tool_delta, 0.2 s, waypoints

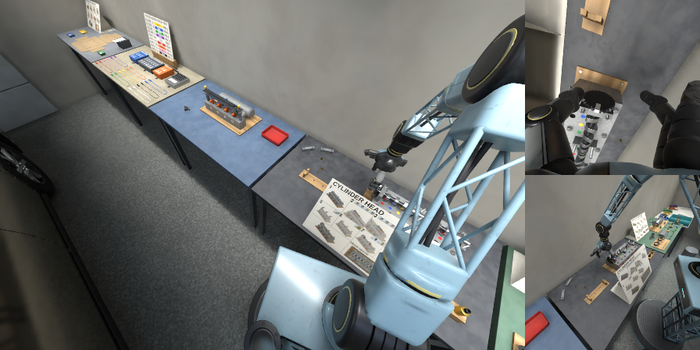R 544 758 523, 0 100 0, 44 0 90, 99, tips 0 -62 176, 30 122 159, 0 60 178, -30 125 157. Base. Camera 938, 0 82 57, 100 0 0

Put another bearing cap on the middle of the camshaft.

R552528512500500468501t500499500i500504497m500500500r500499501 B500500500
